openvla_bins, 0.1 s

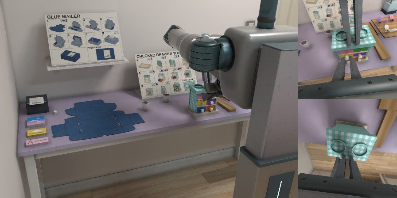R 333 -71 1660, 10 99 4, 95 -11 30, 14. L 319 -3 1634, -23 39 89, 95 -12 30, 16. Base. Camera 762, 1 -92 -39

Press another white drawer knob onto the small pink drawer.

128 128 128 128 128 128 28 127 128 129 128 128 128 0 128 128 128
